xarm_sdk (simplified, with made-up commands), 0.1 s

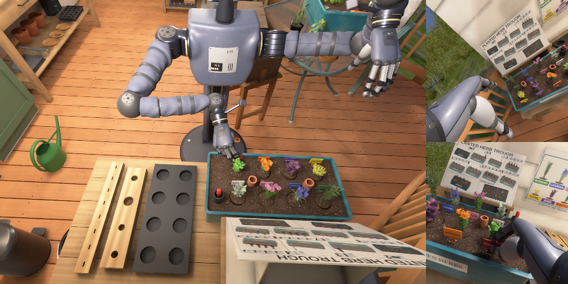R 499 34 966, 32 39 -86, 95 -14 29, 0, tips 15 40 124, 24 53 125, 6 53 125, -10 43 56, -22 42 51. L 439 373 1292, 0 0 -100, -100 0 0, 96, tips 15 12 123, 21 -106 124, 4 -106 125, -13 -107 122, -28 -104 102. Base. Camera 944 -97 1699, -57 5 -82, 4 100 4
right.set_servo_cartesian([499.3, 34.2, 966.4, 161.7, -24.7, 89.3])
right.set_gripper_position(0)
right.move_thumb(15.1, 39.5, 124.2)
right.move_index(23.8, 52.7, 125.4)
right.move_middle(5.6, 52.7, 124.6)
right.move_ring(-9.7, 42.9, 55.5)
right.move_little(-21.9, 42.0, 50.7)
left.set_servo_cartesian([439.1, 373.2, 1292.2, 180.0, 0.0, -90.0])
left.set_gripper_position(850)
left.move_thumb(15.1, 12.0, 123.1)
left.move_index(21.1, -105.7, 124.2)
left.move_middle(4.0, -106.2, 125.3)
left.move_ring(-12.5, -106.9, 121.5)
left.move_little(-28.1, -104.4, 102.2)
base.move(0.0, 0.0, 0.0)

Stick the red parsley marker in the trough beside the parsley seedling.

right.set_servo_cartesian([500.4, 34.0, 961.9, 161.6, -24.7, 89.3])
right.move_thumb(16.0, 50.0, 120.8)
right.move_index(22.3, 46.7, 122.8)
right.move_middle(5.4, 47.6, 122.0)
right.move_ring(-9.8, 43.1, 55.2)
right.move_little(-21.3, 41.1, 51.4)
left.set_servo_cartesian([439.3, 373.2, 1292.0, 180.0, 0.0, -90.0])
